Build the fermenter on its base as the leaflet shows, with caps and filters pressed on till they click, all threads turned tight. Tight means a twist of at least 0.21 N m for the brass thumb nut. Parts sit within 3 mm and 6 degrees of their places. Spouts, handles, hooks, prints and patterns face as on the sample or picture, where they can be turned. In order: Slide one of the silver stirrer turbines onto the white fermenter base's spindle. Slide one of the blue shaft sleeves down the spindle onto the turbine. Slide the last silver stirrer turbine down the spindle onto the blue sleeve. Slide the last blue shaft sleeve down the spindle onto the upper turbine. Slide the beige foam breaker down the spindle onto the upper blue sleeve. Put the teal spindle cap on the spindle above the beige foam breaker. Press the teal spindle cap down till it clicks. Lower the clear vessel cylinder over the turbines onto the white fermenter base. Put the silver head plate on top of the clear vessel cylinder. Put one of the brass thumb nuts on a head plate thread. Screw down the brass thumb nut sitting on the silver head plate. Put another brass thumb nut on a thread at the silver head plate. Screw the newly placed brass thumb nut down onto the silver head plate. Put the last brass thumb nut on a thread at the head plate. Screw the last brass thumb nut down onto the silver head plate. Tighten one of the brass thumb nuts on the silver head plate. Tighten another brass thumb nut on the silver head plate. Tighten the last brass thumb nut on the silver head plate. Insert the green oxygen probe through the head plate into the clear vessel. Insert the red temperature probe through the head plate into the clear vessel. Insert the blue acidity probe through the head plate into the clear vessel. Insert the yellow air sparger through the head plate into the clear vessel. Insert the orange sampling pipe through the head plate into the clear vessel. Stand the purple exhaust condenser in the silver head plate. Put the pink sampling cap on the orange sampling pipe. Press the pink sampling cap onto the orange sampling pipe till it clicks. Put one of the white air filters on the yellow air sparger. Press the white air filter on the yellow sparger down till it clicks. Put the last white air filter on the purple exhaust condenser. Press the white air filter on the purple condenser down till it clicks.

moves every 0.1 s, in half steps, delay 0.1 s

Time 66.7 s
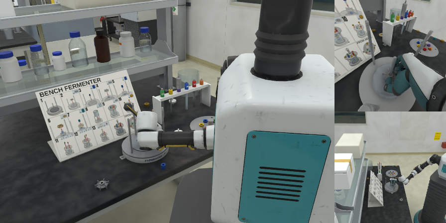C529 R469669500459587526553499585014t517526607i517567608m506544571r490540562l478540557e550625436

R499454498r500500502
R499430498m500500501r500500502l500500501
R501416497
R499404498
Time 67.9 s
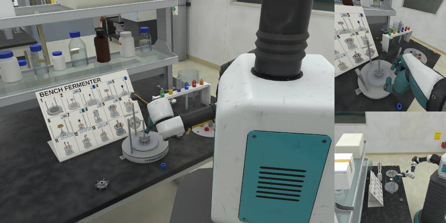C529 R481651481458588523535493593013t518527606i517568608m506544574r490540566l479539559e573600452

R548578436492468502500
R543574443492472502500
R535564453492476502500
R524554467494482501500
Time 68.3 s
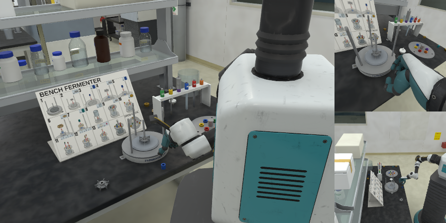C529 R489665470453588511517497598013t518527606i517568608m506544574r490540566l479539559e583600445

R514542477496488500500
R504524488498494501500
hold
hold
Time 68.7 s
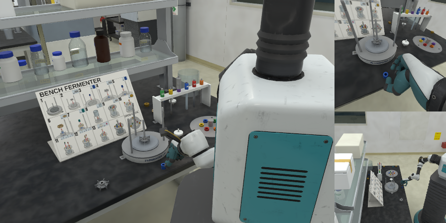C529 R493674465452587504508500600013t518527606i517568608m506544574r490540566l479539559e589605436

hold
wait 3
R497498499
hold
hold
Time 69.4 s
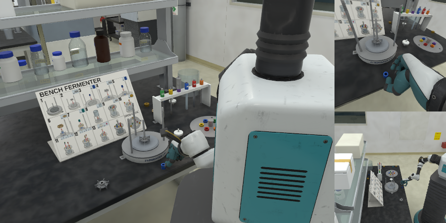C529 R493674465452587504508500600013t518527606i517568608m506544574r490540566l479539559e589605436

hold
R485504502
R474514507
R474522507
R483524503
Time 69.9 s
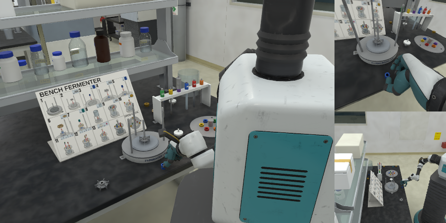C529 R490676466452587504508500600013t518527606i517568608m506544574r490540566l479539559e587611432

R493524500
R497520499
R499512498
R499504498
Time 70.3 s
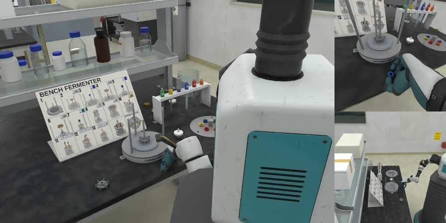C529 R489680467452587504508500600013t518527606i517568608m506544574r490540566l479539559e586615428

hold
hold
hold
Rt500505500i501495500
hold
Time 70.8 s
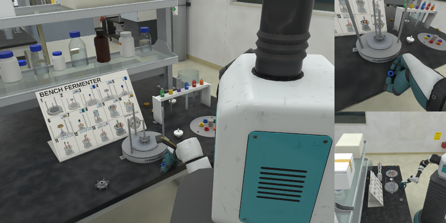C529 R489681467452587504508500600012t518528606i517567608m506544574r490540566l479539560e586616428

Ri501495500
Ri500495500
Rt500501500i500495500
Rt500498500i500499500
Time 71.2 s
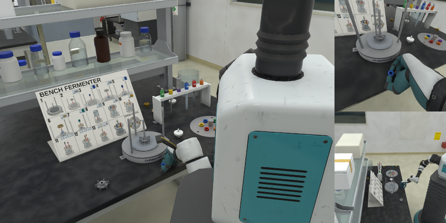C529 R489681467452587504508500600006t518532607i518561608m506544574r490540566l479539559e586616428

Rt500500499i500499499m500500499r500500499
Rt500503497i501497497m500500497r500500497l501500497
Rt501505497i501495497
Rm500500497r500500497
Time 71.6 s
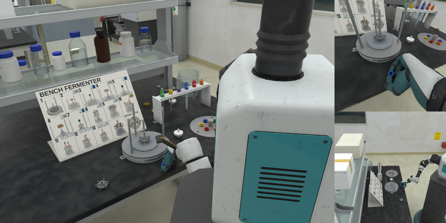C529 R489681467452587504508500600005t518532605i518560607m506544572r490540564l479539557e586616428

R497486499t500505499i501494498m500500497r500500497l501500497
R497466499m500500497r500500497
R493446504500504500500m500500497r500500497
R483434515502510499500m500500497r500500497l500500498
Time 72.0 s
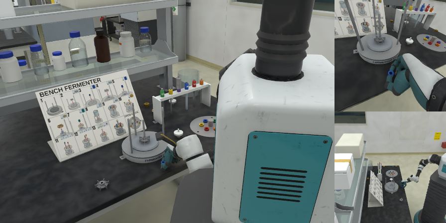C529 R489676467451587505509500600004t518532606i518560608m506544568r491540560l480539555e586611433

R471426529503516498500
R460416543505524497500m500500497r500501497l500501498
R452410552505530497500
R451412558503532498500
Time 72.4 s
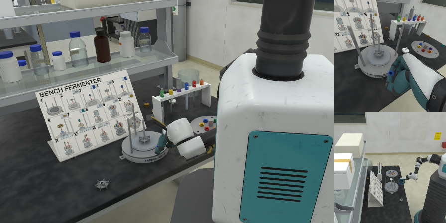C529 R482660476454588514524497597004t518533606i518560608m507544565r491541557l479540552e577603447

R452414564503530498500m500501498r499501499l500501499
R454416568502530499500
R458430570500526500500
R460448569498520501500r500502499l500501499
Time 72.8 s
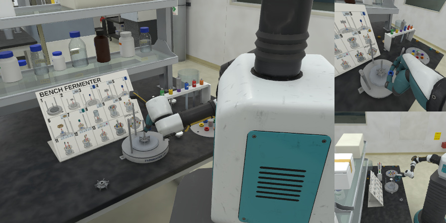C529 R475646488458588522541496591005t518533606i518560608m507545563r490542556l479541551e566598456

R468472559497514502500
R476494545496510505500
R484504528498506504500
R491504512
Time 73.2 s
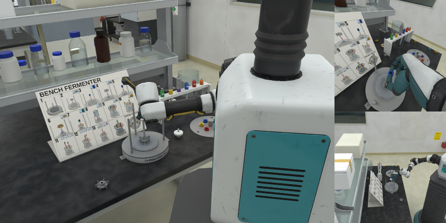C529 R469642500458588524549500587005t518533606i518560608m507545563r490543556l478542550e556603455

hold
hold
hold
hold
hold
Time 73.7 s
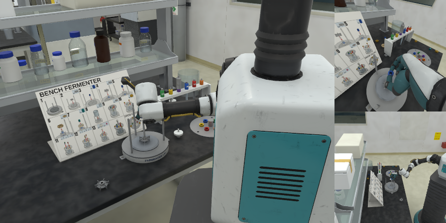C529 R468642500458587524549500587005t518533606i518560608m507545563r490543556l478542550e556604455

R499500498
R501504497
R501508497
R499508498
R499506498
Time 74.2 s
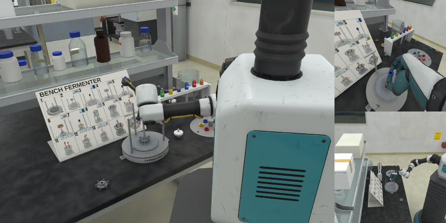C529 R469644500458588524549500587005t518533606i518560608m507545563r490543556l478542550e556606453

R499506498
R499506498
R499506498
hold
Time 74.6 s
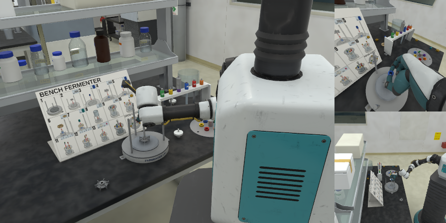C529 R469646500458587524549500587005t518533606i518560608m507545563r490543556l478542550e556608452

hold
hold
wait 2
R500498496
hold
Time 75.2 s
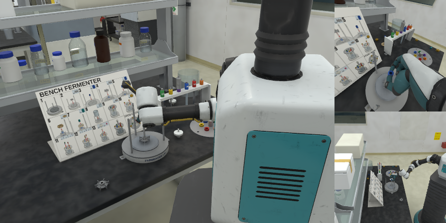C529 R469646500458587524549500587005t518533606i518560608m507545563r490543556l478542550e556608452

hold
hold
R499514498
R499534498
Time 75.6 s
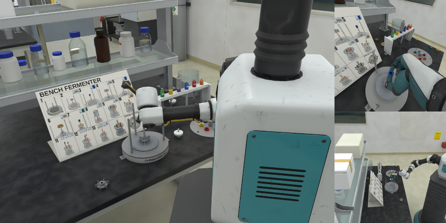C529 R469646500458587524549500587005t518533606i518560608m507545563r490543556l478542550e556609451

R499554498
R499560498
R499560498
R500554496
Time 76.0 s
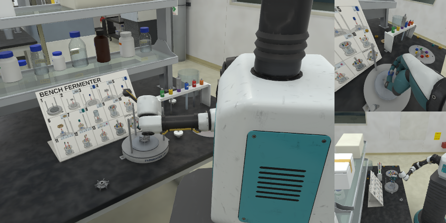C529 R469657500458588524549500587005t518533606i518560608m507545563r490543556l478542550e554619443

R500544496
R501532497
R499516498
hold
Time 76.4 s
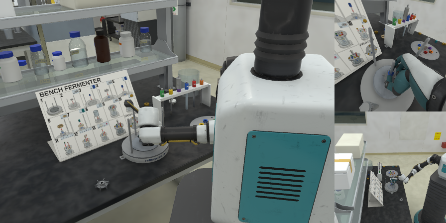C529 R469666500458588524549500587005t518533606i518560608m507545563r490543556l478542550e552623438

hold
hold
Rt500502499i500496498
Rt500500499i500499500
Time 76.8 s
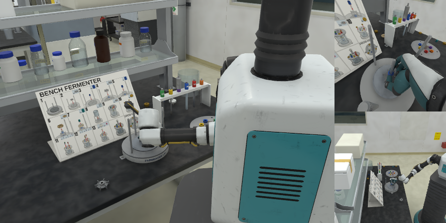C529 R469666500458587524549500587005t518533606i518560608m507545563r490543556l478542550e552623438

Rt500498500i500502500
Rt500495500i500504500
Rt500493502i500507500m500499503r500499502l500499501
Rt500496500m500499506r500496503l500498505
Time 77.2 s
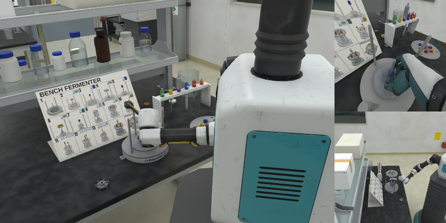C529 R469666500458587524549500587011t518528606i518564608m507544563r490543556l478542551e552623438

Ri499503500r500499505l500499504
Rm500500506r500499504l501498504
R499486498m500500506r500501505l501499504
R499466498l501499504
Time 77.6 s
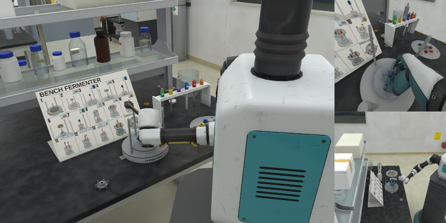C529 R469666500458587524549500587014t518526606i517568608m507543571r490541562l479539556e552623439

R499440498r500500503
R502420499r500500502l500500502
R501406497
R500402496r500499501
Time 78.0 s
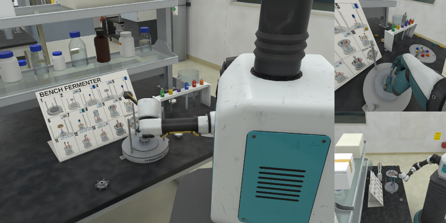C529 R469652500458587524549500587014t518526606i517568608m507544574r490541565l479539559e555613448

R498416473501492497500r500499501
R497446437503478493500
R492480406504466491500
R488508400501460495500
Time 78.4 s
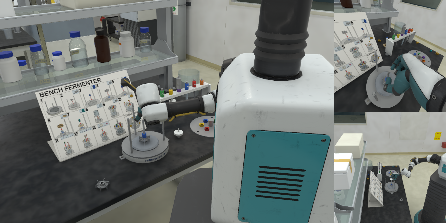C529 R469640493458588522541497591014t518526606i517568608m507544574r490540566l479539560e558601456

R481526404496458498500
R475534410495458499500
R468538416494458501500
R460540423494458501500
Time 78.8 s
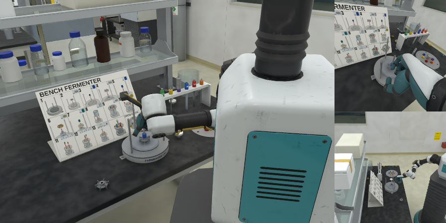C529 R464647472455589506510499599014t518526606i517568608m507544574r490540566l479539560e563615444

R456542431496458500500
R451542439496458500500
R448542445498458501500
R444542447498460501500
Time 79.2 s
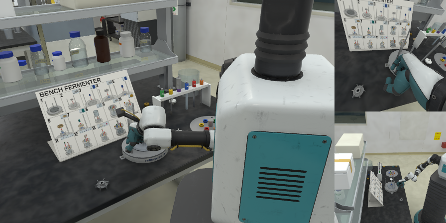C529 R456654460455589492485502599014t518526606i517568608m507544574r490540566l479539560e561625432

R443544448499460503500
R443544448499458503500
R445546452500462504500
R451548457500466504500
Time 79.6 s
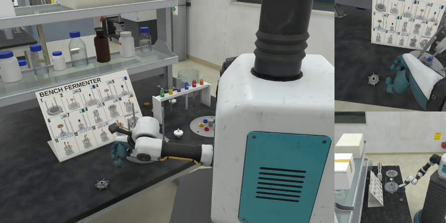C529 R444665448459588478455501589014t518526606i517568608m507544574r490540566l479539560e553635418

R460546466500474504500
R471540475502480503500
R483530484501488502500
hold
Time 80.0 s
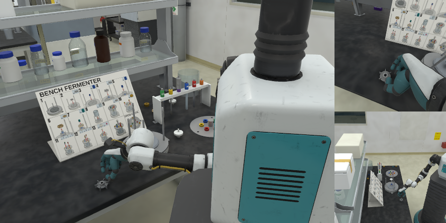C529 R438673443461588472442500582014t518526606i517568608m507544574r490540566l479539560e548638412

hold
hold
hold
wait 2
R495502496500510500500
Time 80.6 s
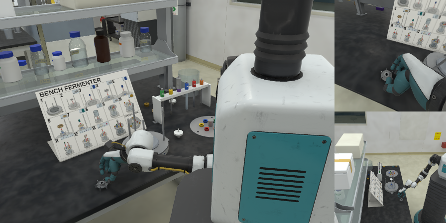C529 R438674443461587472442500581014t518526606i517568608m507544574r490540566l479539560e548638412

R490506495500518500500
R486508492500522500500
R486510492500522500500
R489512493500518500500
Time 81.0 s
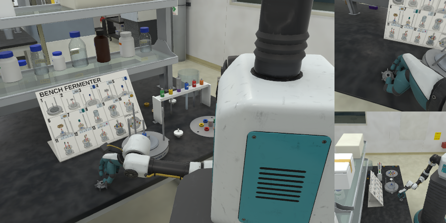C529 R435676442457587477453500588014t518526606i517568608m507544574r490540566l479539560e544640405

R492514495500514500500
R496514498
R497512499
R499508498
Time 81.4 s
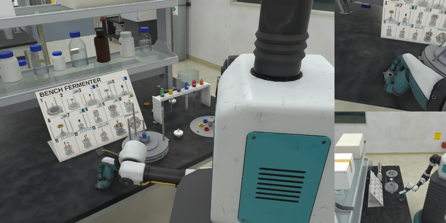C529 R434679442456587480459500591014t518526606i517568608m507544574r490540566l479539560e542641402

hold
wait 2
Rt500505500i501495499
hold
Ri501495500
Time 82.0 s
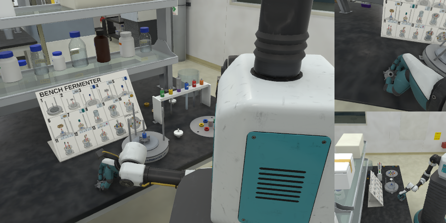C529 R434679442456587480459500591011t518528606i518565608m507544574r490540566l479539560e542641402

Rt500502500i500495500
hold
Rt500502500i500495500
Rt500503500i500499500
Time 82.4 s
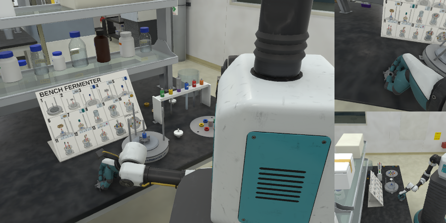C529 R434680442456587480459500591005t518532606i518560608m507544574r490540566l479539560e542641402

Rt500500499i500499499
Rt501502498i501496498m500500498r500501498l500500498
Rt500504497i501494497m500500497r500500497l501500497
R499486498m500500497
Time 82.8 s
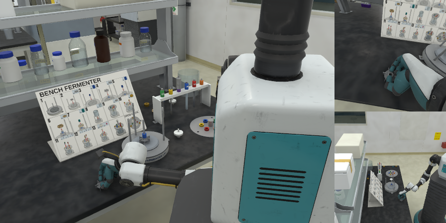C529 R434679442456587480459500591005t518532606i518559608m507544573r490540565l478539559e542641402

R499468498t500506497i501493497m500500497r500500497l501501497
R508448505500504500500t500505498i501494497m500500497r500500497
R521440515500512500500t500503498i501495498m500500497l500500498
R539436530499520498500m500500497r500500497l500500498
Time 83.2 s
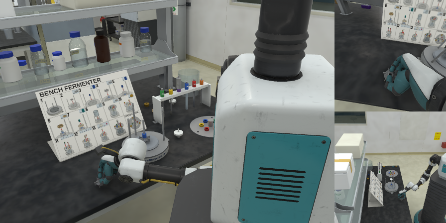C529 R435673443455587481460500592004t518532607i518560608m507544569r491540561l479540555e543640404

R555434544499530498500t500504497i501494497m500500497l500500498
R565434554498536497500t500505497m500500497r500501497l500501498
R570438558498538497500i501493496m500500497l500501498
R571440560498540497500t500506497m500501498r499501498
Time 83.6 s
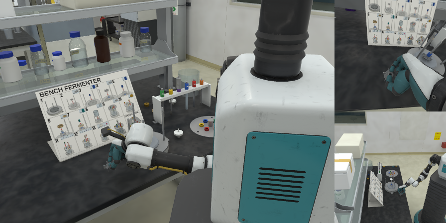C529 R446661452453588489480502598004t518532607i518560608m507544565r491541558l479540553e551636416

R570444561500540496500m500501498r499501499l500501499
R565444561500540493500l500501499
R561446561501540490500
R555450567501540490500t501506497r500501499
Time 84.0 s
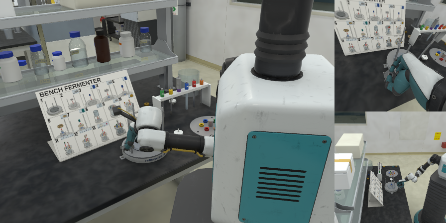C529 R460650465455589501507503600005t517532607i518560608m507545563r490542557l478541551e558625434

R545454571504540491500
R533458581506540494500
R516462588506538499500
R505470593505532504500t500505497i501494497r500501500
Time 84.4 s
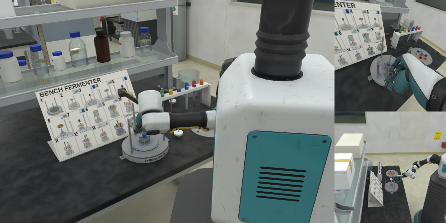C529 R469642481461591515534499594005t518532607i518559608m507545563r490542556l478542551e558608451

R498482585505524509500t500503498i501496498
R496496570503516510500i501495498m500500501l500500501
R498506550502510508500t500504497i501494497
R500508531t500505497
